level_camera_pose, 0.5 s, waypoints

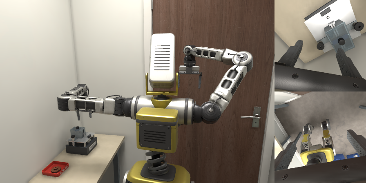R 302 242 1152, 0 100 0, 96 0 -29, 110. L -384 484 1313, 0 100 0, -84 0 -54, 73. Base. Camera 707, -1 23 97, 100 2 0
R576560538500600500596500471110 L404621578500600500416500446073 B500500500

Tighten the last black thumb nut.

L409614573500600500431500428110
